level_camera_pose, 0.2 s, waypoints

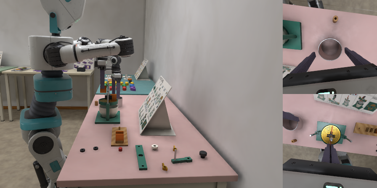R -233 267 1320, 0 100 0, 10 0 -99, 3. L -182 382 1600, 0 100 0, -36 0 93, 128. Base. Camera 474, 1 23 97, 100 -4 0
R442567580500600500510500401003 L455596650500600500464500593128 B500500500

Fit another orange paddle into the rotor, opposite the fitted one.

R442567580500600500510500401000
